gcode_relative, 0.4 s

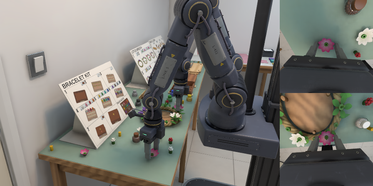R 281 -21 59, 0 0 -100, 0 -100 0, 49. L 315 347 20, 0 0 -100, -21 -98 0, 56. Base. Camera 111 1046 549, 32 -88 -36, -94 -34 -1

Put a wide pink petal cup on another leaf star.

T1 G91 G1 X-0.1 Y0.0 Z-0.7 A0.0 B0.0 C0.0 S60.3
T2 G91 G1 X-0.1 Y0.4 Z0.0 A-0.1 B0.1 C0.0 S49.5
